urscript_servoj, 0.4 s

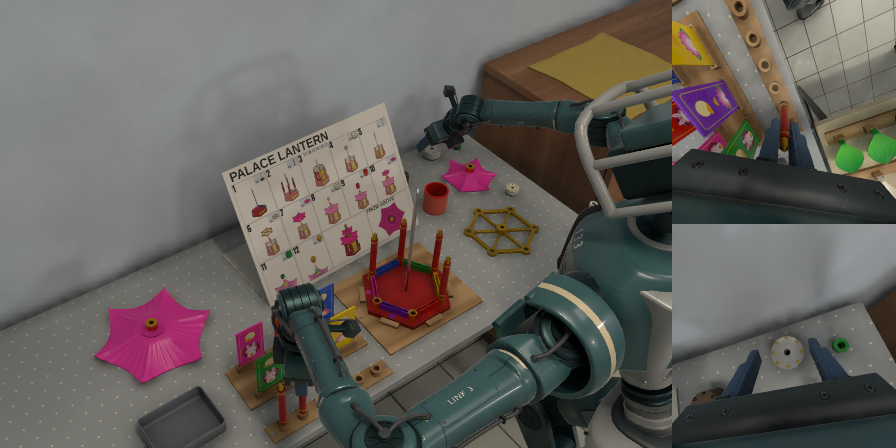R joints 81 33 -99 52 -113 47 -133, 715 -338 41, 57 -15 -81, -26 -97 -1, 66. L joints 113 86 -119 112 89 -84 70, 367 429 98, 0 0 -100, -71 71 0, 13. Torso joints 323. Base. Camera -202 918 1175, 52 -52 -68, -69 -72 2
servoj([1.4171, 0.5781, -1.7213, 0.9014, -1.9803, 0.8193, -2.3186]) # right
rq_move(101) # right
servoj([1.9678, 1.5073, -2.0695, 1.9478, 1.5597, -1.4663, 1.2230]) # left
rq_move(226) # left
set_torso([0.323])
set_base([0.000, 0.000, 0.0000])

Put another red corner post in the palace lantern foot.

servoj([1.4167, 0.5779, -1.7211, 0.9004, -1.9796, 0.8189, -2.3195]) # right
servoj([2.0093, 1.4941, -2.0046, 1.9746, 1.6058, -1.5610, 1.2615]) # left
rq_move(255) # left
